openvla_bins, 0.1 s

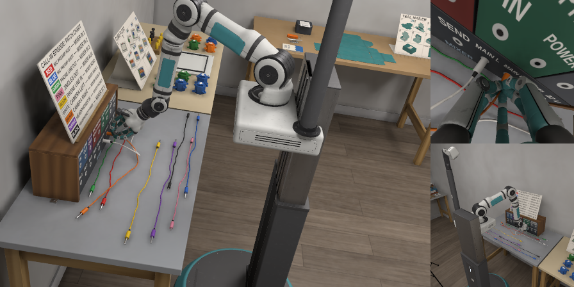R -416 -45 1978, -79 48 39, 27 -30 92, 4, tips 0 -8 144, 10 -3 144, 4 8 145, -7 11 147, -12 -5 146. Camera 1169, 13 -83 -55

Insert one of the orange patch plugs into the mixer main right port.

127 128 128 128 128 128 5 128 128 128 129 128 129 129 129 129 127 129 128 127 128 129
